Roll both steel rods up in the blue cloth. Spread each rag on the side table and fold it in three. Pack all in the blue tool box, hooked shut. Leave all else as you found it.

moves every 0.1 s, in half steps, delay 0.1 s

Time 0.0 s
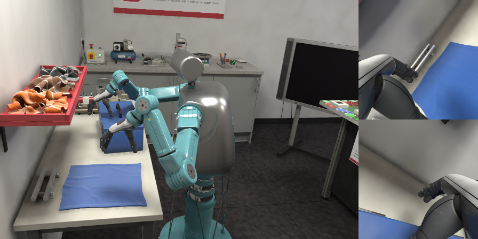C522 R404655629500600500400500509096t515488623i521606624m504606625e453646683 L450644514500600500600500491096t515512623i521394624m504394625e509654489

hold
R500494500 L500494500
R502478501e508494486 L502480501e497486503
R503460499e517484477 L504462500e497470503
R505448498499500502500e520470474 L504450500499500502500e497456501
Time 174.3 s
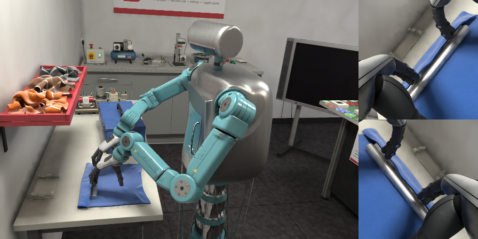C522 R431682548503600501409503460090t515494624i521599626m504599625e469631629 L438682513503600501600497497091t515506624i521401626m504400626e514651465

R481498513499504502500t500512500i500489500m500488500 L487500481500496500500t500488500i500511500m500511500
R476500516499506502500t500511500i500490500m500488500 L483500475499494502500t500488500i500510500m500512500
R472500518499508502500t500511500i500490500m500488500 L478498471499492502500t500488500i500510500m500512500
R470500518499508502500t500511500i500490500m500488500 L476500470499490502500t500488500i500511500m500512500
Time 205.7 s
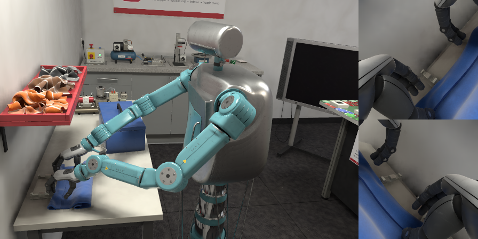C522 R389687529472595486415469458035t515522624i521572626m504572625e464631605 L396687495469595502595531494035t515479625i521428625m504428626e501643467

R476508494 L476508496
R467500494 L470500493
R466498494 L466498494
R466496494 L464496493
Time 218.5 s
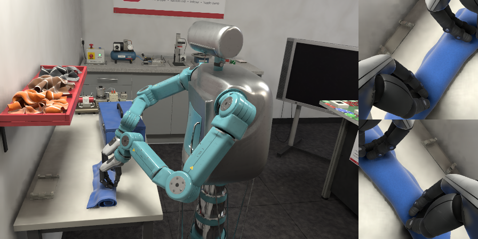C522 R437685548512599506410514459005t515537625i521558626m504557626e465627628 L443685514514599500599486497002t515462624i521445625m504445624e511648462

R497476501i500501500m501501501 L500476500
R497484501i500498500m501499500 L500484500i500500499m500499500
R500494500i500497499m500498499 Li500502499m500502499
hold
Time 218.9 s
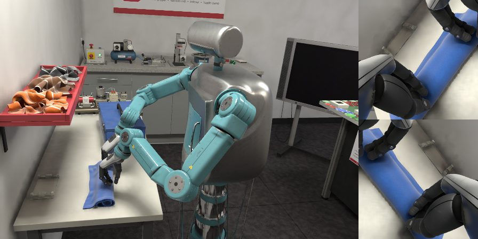C522 R437681549513599506410514459006t515537625i521559626m504558627e464625629 L443681514514599500599486497006t515463624i521442626m504441626e510647462

hold
Lm500501500
hold
R498500499 L498500499
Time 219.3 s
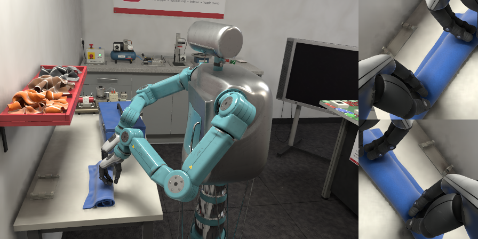C522 R437681549513599506410514459005t515537625i521556625m504557626e464625628 L443681514514599500599486497004t515463624i521444625m504443625e509647462

R492498499 L492498499
R484496497 L485496495
R476494494 L478494495
R470494493498500499500e491488492 L474494495
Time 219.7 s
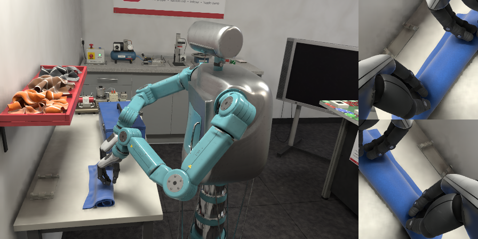C522 R434680548513599506410514459005t515537625i521556625m504557626e464625628 L441680514514599500599486497004t515463624i521444625m504443625e508647462

R468496493e491488490 L467496494498500499500
R466500494e492492488 L464498493
R462502492 L465504491
R464508493 L466508492
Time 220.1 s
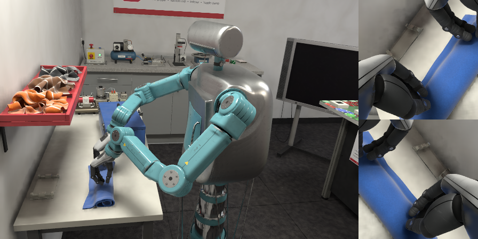C522 R428680547513599506410514459005t515537625i521556625m504557626e462623626 L434680512515599499599485497004t515463624i521444625m504443625e505644464

R470514493 L470514493
R480520496499500502500 L479520497
R490524498 L492524499
R499524502 L500522500
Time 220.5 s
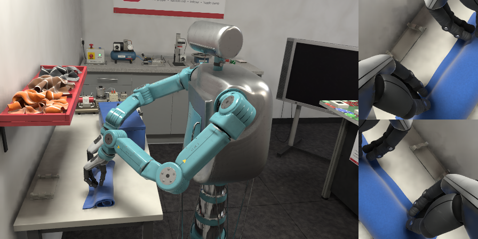C522 R422683545513599505410514459005t515537625i521556625m504557626e461623622 L428683511515599499599485497004t515463624i521444625m504443625e502643465

R502518501 L500518500
R502512501 L500512500
hold
hold
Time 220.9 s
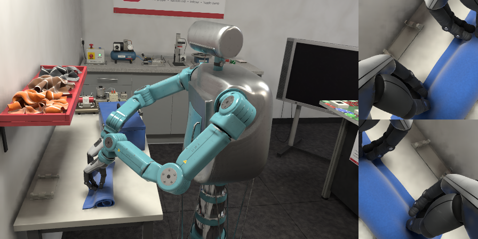C522 R422686545512599505410513459004t515538624i521556625m504557625e462625622 L428686511514599499599486497004t515463624i521444625m504443625e503644466

Ri500500501
L503504499
R505502502 L506504501
R512502503 L510502502
R516504503 L516502503
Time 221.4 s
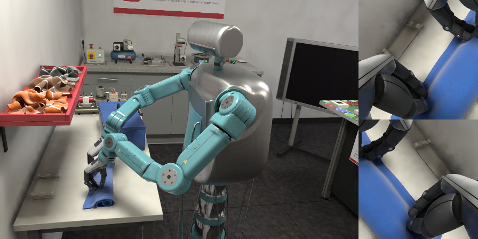C522 R422686545512599505410513459004t515538624i521556626m504557625e462625622 L429686511514599499599486497004t515463624i521444625m504443625e503644466

R520504504i500501500 L523504503
R525504507t500499500 L524504504
R530504507 L526504505t500500501
R530506507m500499500 L529506504
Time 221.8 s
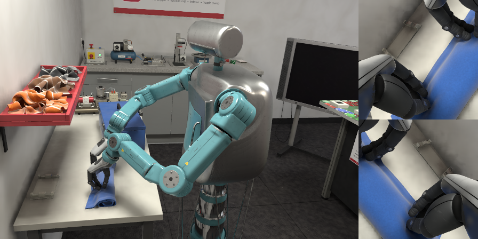C522 R426685546512599505410513459004t515538624i521556626m504557625e463625624 L432685512514599499599486497004t515462624i521443625m504443625e505645465

R530508507 L531506505
R530508507m501499500 L531506505i501500501
R532508507e504500511 L531508505
R532510507 L531510505
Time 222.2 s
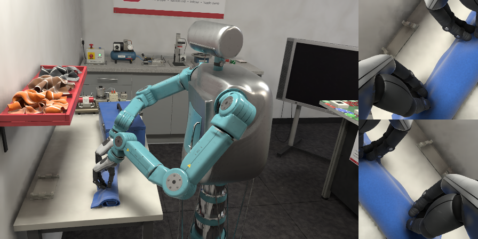C522 R431685547511599505410512459003t515538624i521556625m504556625e464626626 L437685513513599500599487497003t515462625i521444625m504444625e508647463

R527510508i500502500 L531512505t501501500e514506489
R527510508t500499500 L529512504
R528508506m499502501 L529510504t501501499
R528508506i500503501m499503501 L529510504i500497500
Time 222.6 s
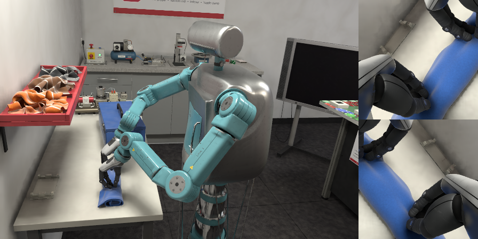C522 R437685548512599505410513459002t515538624i521555625m505554625e465627628 L443685514513599499599487497002t515462625i522445626m504445624e511648462

R527508508t500499501 L527510503t500501499m500498501
R527508508t500499501m500503501 L527508503
R528508506 L529508504t500501500
R526508505 L526508505m500498502
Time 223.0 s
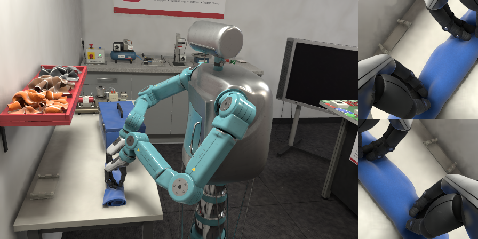C522 R442685549512599505410512459005t515537625i521557625m504556625e467628630 L448685515513599499599487497004t515463624i521444625m504444625e513649461

R524510506t500501500 L523510503i499498501
R519510506 L519510502t500500501
R514508504m500503502 L515508500m500497501
R510502502 L510502498i500496501
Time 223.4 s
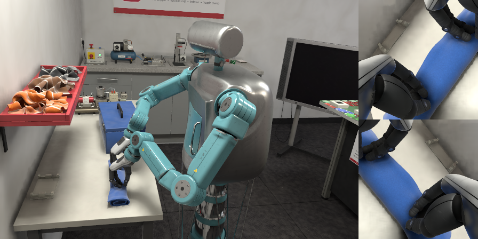C522 R446685550512599505410513459004t515537625i521556625m504556625e468628631 L452685516513599500599487497003t515463624i521445625m504445625e516650460

R505492502 L505494498t500499500
R500480500 L501482498
R498476499 L499476497500500500500
R498484499i500499500m500499500 L498484499i501500500
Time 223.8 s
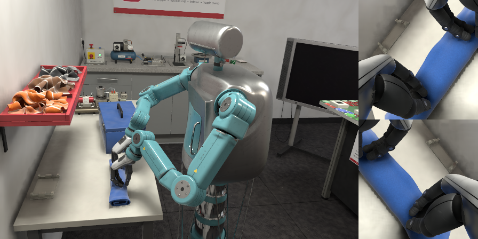C522 R447684550512599505410513459005t515537625i521557626m504558626e467628632 L454684516514599499599486497006t515463625i521443626m504442626e515650460

Rm500498499 Li500502500m500501500
Lm500502499
Ri500499500
hold
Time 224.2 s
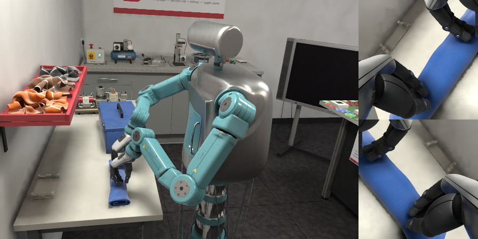C522 R447681550512599505410514459005t515537625i521557626m504557626e467627632 L453681516514599499599486497005t515463624i521443626m504442626e515650460

hold
hold
hold
hold
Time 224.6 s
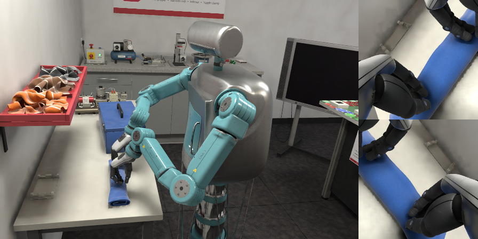C522 R447681550513599505410514459004t515537625i521556626m504557626e467627632 L453681516514599499599486497004t515463624i521443626m504443625e515650460

hold
R500498500 L500498500
R500492500e504498500 L500492500e503494503
R500482500e513496499 L500482500e508488508
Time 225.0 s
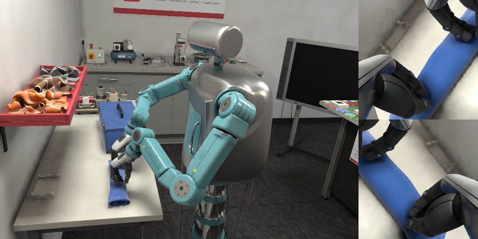C522 R447681550513599505410514459004t515537625i521556626m504557626e467627632 L453681516514599499599486497004t515463624i521443626m504443625e515650460

R500472500e518492499 L500472500e512478512
R502462501e521484498 L500462500e511470514
R500452500e519476497 L500452500e510464513
R500448500e517472496 L500448500e508462512
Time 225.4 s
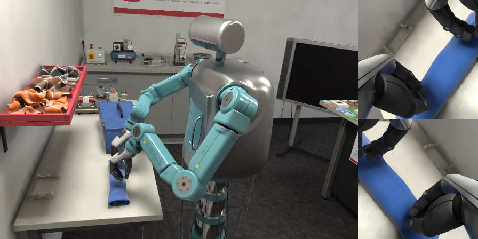C522 R447675550513599505410514459004t515537625i521556626m504557626e470625632 L453675516514599499599486497004t515463624i521443626m504443625e516646463

R500450500e515472496 L502450501e508462512
R500456500e514470498 L500456500e507462510
R500460500e512468497 L500462500e508460508
R500460500e512468497 L500460500e508460506
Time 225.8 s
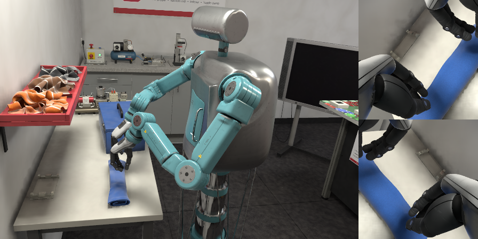C522 R447664550513599505410514459004t515537625i521556626m504557626e473619631 L453664516514599499599486497004t515463624i521443626m504443625e518637465

R500458500e512466497 L500458500e506460507
R500458500e511466496 L500456500e506460507
R500460500e511466496 L500460500e506460507
R500460500e511466496 L500460500e506460507
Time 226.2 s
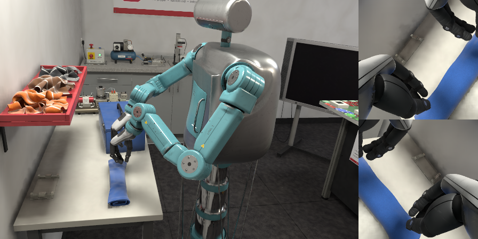C522 R447655550513599505410514459004t515537625i521556626m504557626e476612630 L453655516514599499599486497004t515463624i521443626m504443625e519629466

R500458500e511466496 L500458500e506460507
R498456499e511466496 L500458500e506460507
R500458500e511468496 L500460500e506460507
R500460500e511468496 L500458500e506460507
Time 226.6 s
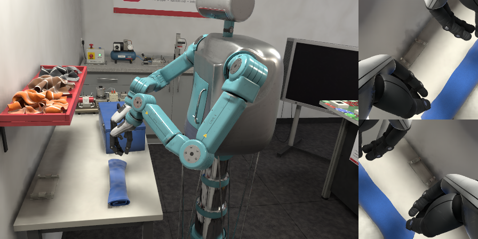C522 R447646550513599505410514459004t515537625i521556626m504557626e478605629 L453646516514599499599486497004t515463624i521443626m504443625e520620468

R500458500e511468496 L500458500e506460507
R500460500e511468496 L500458500e505460509
R500458500e511470494 L500458500e507462510
R500460500e514472493 L500460500e509464510
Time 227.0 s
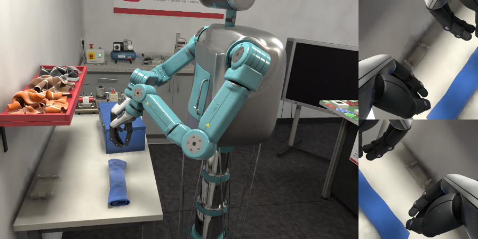C522 R447638550513599505410514459004t515537625i521556626m504557626e480598629 L453638516514599499599486497004t515463624i521443626m504443625e521612469

R500470500e516474494 L500470500e511464509
R500482500e516484494 L500482500e509474508
R500492500e513500495 L500492500e507490510
hold
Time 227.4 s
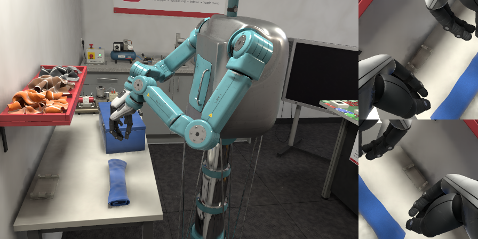C522 R447631550513599505410514459004t515537625i521556626m504557626e483592627 L453631516514599499599486497004t515463624i521443626m504443625e523605471

hold
hold
hold
hold
B498495500
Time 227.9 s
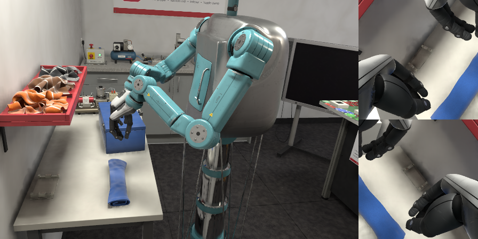C522 R447631550513599505410514459004t515537625i521556626m504557626e484593627 L453631516514599499599486497004t515463624i521443626m504443625e524605472

B496485500
B493474500
B490465500
B487456500
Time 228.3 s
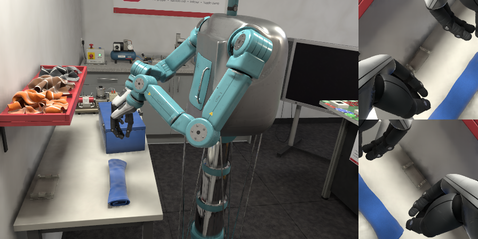C522 R447631556513599506410514459004t515537625i521556626m504557626e485593633 L454631521514599500599486497004t515463624i521443626m504443625e524605478

B485449500
B483443501
B482440501
B481437500
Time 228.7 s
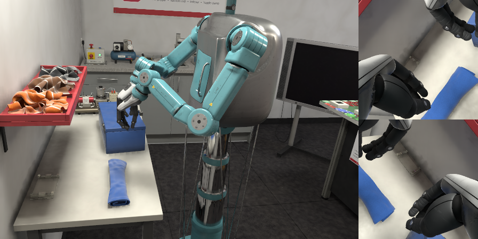C522 R449631578513599506410514459004t515537625i521556626m504557626e486593655 L456631544514599500599486497004t515463624i521443626m504443625e526605501

B481437500
B482438500
B483441500
B484446500
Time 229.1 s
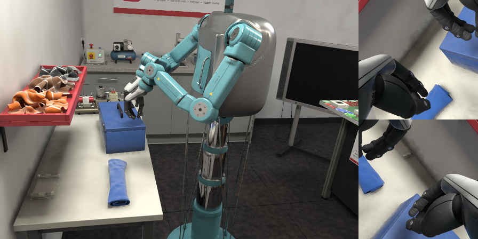C522 R451631608512599505410514459004t515537625i521556626m504557626e489593684 L458631573514599499599486497004t515463624i521443626m504443625e528605529

B486452501
B488460501
B491468500
B494478500
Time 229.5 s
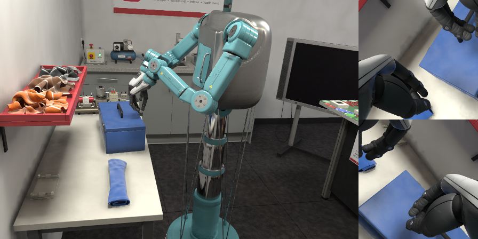C522 R453631630513599505410514459004t515537625i521556626m504557626e490593706 L460631596514599499599486497004t515463624i521443626m504443625e530605552

B497489500
hold
hold
hold
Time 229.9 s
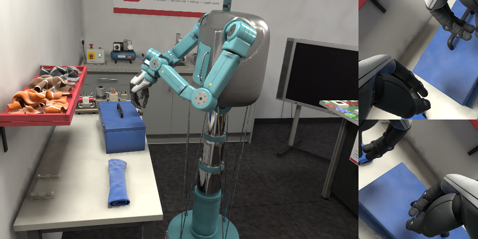C522 R453631637513599505410514459004t515537625i521556626m504557626e491593713 L460631602514599499599486497004t515463624i521443626m504443625e531605558

hold
hold
hold
hold
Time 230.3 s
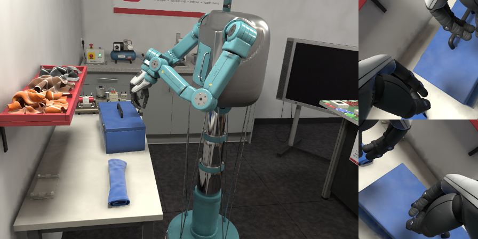C522 R453631636513599505410514459004t515537625i521556626m504557626e491593713 L460631602514599499599486497004t515463624i521443626m504443625e531605558

R497500512499500502500t500498500i500502500m500501500 L501500507501504503500t500503500i500498500m500498500
R493500530498500504500t500493500i500507500m500507500 L502500516501510503500t500508500i500492500m500492500e494494489
R489500545497500507500t500487500i500513500m500513500 L503502528500516504500t500514500i500487500m500487500e488490482
R486502557496502509500t500483500i500517500m500514500 L503504534502520505500t500517500i500483500m500486500e490492489
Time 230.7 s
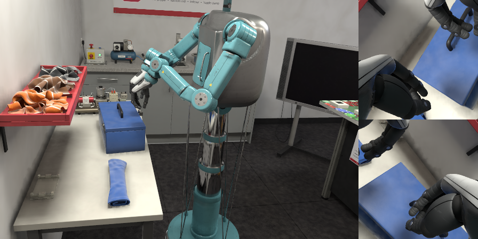C522 R453631639511599505410512459008t515535625i521558626m504558625e492593716 L460631603513599499599487494009t515465624i521441626m504441625e530605557

R484502567496502509500t500482500i500518500m500515500 L504506541502522505500t500518500i500482500m500485500
R481502573495502511500t500481500i500518500m500516500 L506508546503526508500t500519500i500482500m500483501
R481504573495500511500t500481499i500518500m500518500 L506510551503528508500t500519500i500482500m500481501
R482504571495500511500t500481500i500518500m500520500 L506514551503526508500t500515500i500486500m500483500
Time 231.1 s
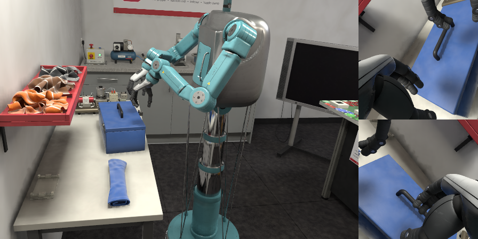C522 R449631652504600502409504460048t515515625i521579626m504577626e497589729 L461632612508600499597492478049t515486625i521420626m504423625e529604557

R481504568495502511500t500485500i500514500m500517500 L503514552503526508500i500491499
R479506567495502511500 L503514554503528508500
R480506565495502511500 L503514554502528505500
R481508564495502511500 L504518554502528505500
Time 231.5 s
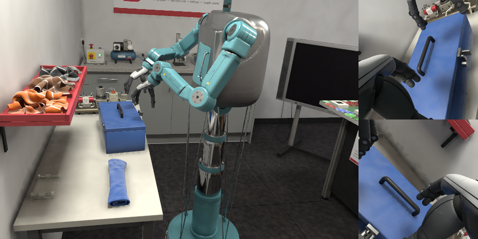C522 R445632666496600498408495460089t515495625i521599626m504598626e504583742 L462635623502600499591498459079t515500625i521406625m504406626e529604559

R480510561495502511500 L503522558501530503500
R478512560497502512500 L498524558502532501500
R479516558497502512500 L496526559502534501500
R479518557495502511500 L497532562500534500500
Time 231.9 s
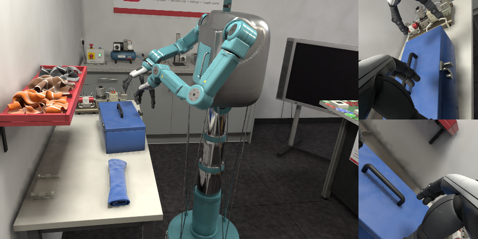C522 R440634679488599495409487462090t515494625i521599626m504599626e510577750 L462639635500600500580500440080t515501625i521405625m504406625e525603564

R480522555496502509500e515478520 L496534564500532500500
R481524553496502509500 L494534563500532500500
R482522545496502509500 L493532556502528501500e468476534
R485518535497502507500 L495528546502522501500e465472526
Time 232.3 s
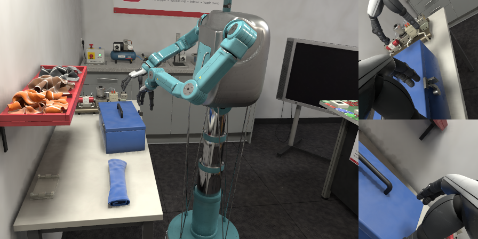C522 R436638691480598492409479463090t515494625i521599626m504599626e513572755 L461646648500600499563499422080t515501625i521405625m504406625e519600572

R490512522498502505500 L497520531502516501500e472476518
R494508515 L497512521500510500500e481484513
R497504507 L498506510e490492507
hold
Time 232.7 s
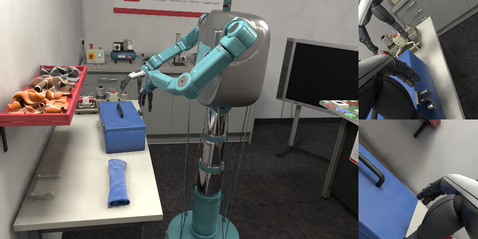C522 R433641696476597490410474465090t515494625i521599626m504599626e515572755 L460651656500600500552500415080t515501625i521405625m504406625e513595577

hold
hold
L498502504500504500500
L496504509500506500500e487488505
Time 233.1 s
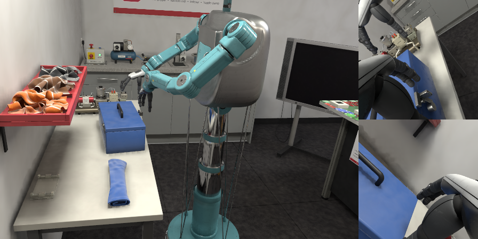C522 R433641697476597490410474465090t515494625i521599626m504599626e515572755 L460651656500600500552500415080t515501625i521405625m504406625e513595577

L494508515501510498500e482480512
L488510517501512498500e480476520
L487514520502516501500e479474528
L488516523502516501500e478470534
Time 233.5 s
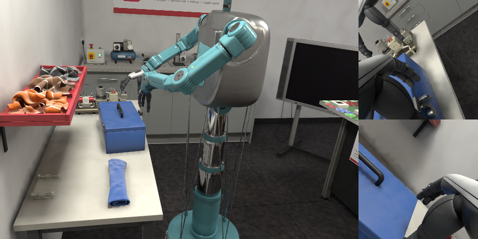C522 R433641697476597490410474465090t515494625i521599626m504599626e515572755 L458653659501600500545500411080t515501625i521405625m504406625e510591580

L487516525500516500500e481470544
L487518525500514500500e487472553
L488516521500510500500
L493508512
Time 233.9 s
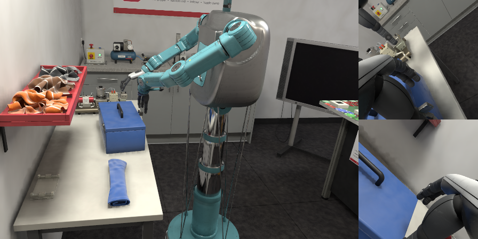C522 R433641697476597490410475465090t515494625i521599626m504599626e515573755 L455657664501600500535500406080t515501625i521405625m504406625e506585589

hold
hold
hold
hold
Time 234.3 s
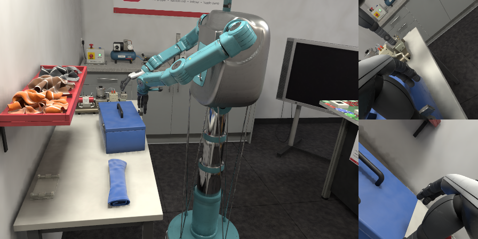C522 R433641697476597490410474465090t515494625i521599626m504599626e515572755 L455657665501600500534500406080t515501625i521405625m504406625e506584593

hold
R501500498 L502500496
R502500495 L502500495 B501498500
R504500491 L504500491 B501496500
R504500491 L506500492500502500500 B501494500
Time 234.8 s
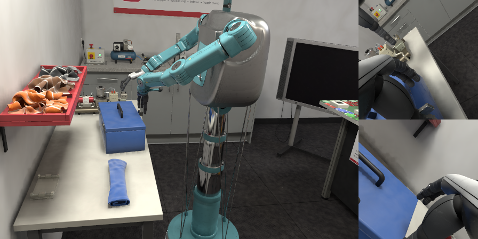C522 R433641696476597491410474465090t515494625i521599626m504599626e515573755 L455657665500600500534500406080t515501625i521405625m504406625e506584592

R505502489 L506502487 B501493500
R507500484 L507500484 B502491500
R509500480 L509500480 B502490500
R510500478 L509500480 B502489500
